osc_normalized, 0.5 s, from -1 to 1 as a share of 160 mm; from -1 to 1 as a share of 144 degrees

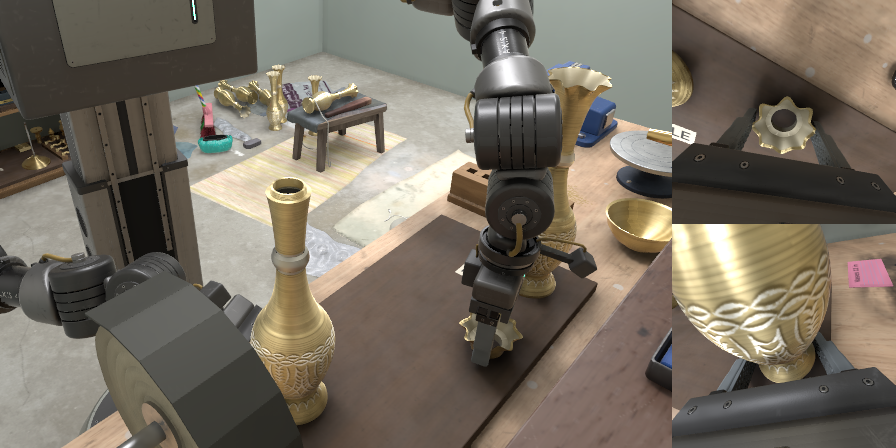R 560 -19 34, 73 51 -45, 58 -82 0, 76. L 626 237 41, 0 0 -100, 50 -87 0, 74. Camera 984 -256 596, -68 47 -56, 56 83 2

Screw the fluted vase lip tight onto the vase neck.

[0.000, 0.000, 0.000, 0.000, 0.000, 0.000, -0.21, -0.007, -0.003, 0.075, 0.001, 0.000, 0.002, -0.30]
